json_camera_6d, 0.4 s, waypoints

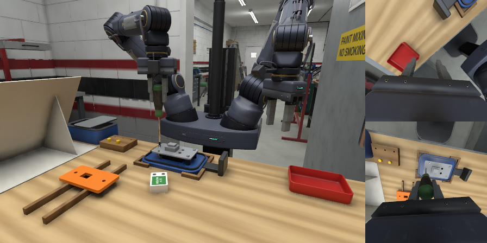R -76 -74 646, 0 96 27, 99 5 -16, 29. L 267 6 580, -1 96 28, -27 -27 92, 52. Base. Camera 1198, 1 -96 -28
{"right": {"position": [-0.076, -0.074, 0.646], "rotation": [0.168, -0.269, 0.948, 0.986, 0.046, -0.161], "gripper": 0.029}, "left": {"position": [0.267, 0.006, 0.580], "rotation": [-0.962, 0.067, -0.266, -0.275, -0.270, 0.923], "gripper": 0.052}, "base": [0.000, 0.000, 0.000]}

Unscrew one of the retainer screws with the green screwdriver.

{"right": {"position": [-0.077, -0.082, 0.644], "rotation": [0.558, -0.218, 0.801, 0.830, 0.153, -0.537], "gripper": 0.000}, "left": {"position": [0.267, 0.006, 0.579], "rotation": [-0.962, 0.064, -0.264, -0.272, -0.271, 0.923], "gripper": 0.052}, "base": [0.000, 0.000, 0.000]}
